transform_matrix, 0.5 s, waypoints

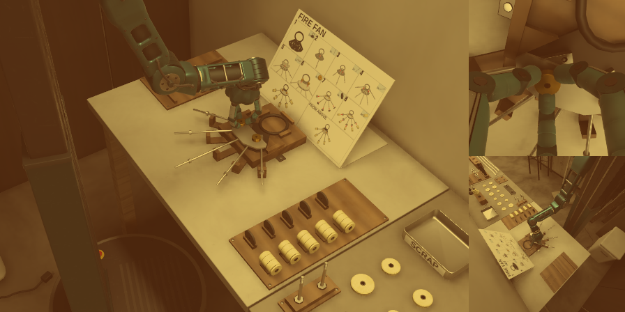R 424 126 65, -1 0 -100, 16 -99 0, 19, tips 0 -15 151, 14 8 151, -18 10 152. Base. Camera 14 -1200 1324, 20 67 -71, 96 -27 1
matrix: 0.987 0.163 -0.005 0.424 0.163 -0.987 -0.002 0.126 -0.005 0.002 -1.000 0.065; gripper: 0.019; thumb: 0.000 -0.015 0.151; index: 0.014 0.008 0.151; middle: -0.018 0.010 0.152
base: 0.000 0.000 0.000

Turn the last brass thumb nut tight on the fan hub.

matrix: 0.989 0.150 -0.010 0.420 0.150 -0.989 -0.003 0.124 -0.010 0.002 -1.000 0.067; gripper: 0.022; thumb: 0.000 -0.017 0.151; index: 0.016 0.008 0.151; middle: -0.020 0.012 0.153
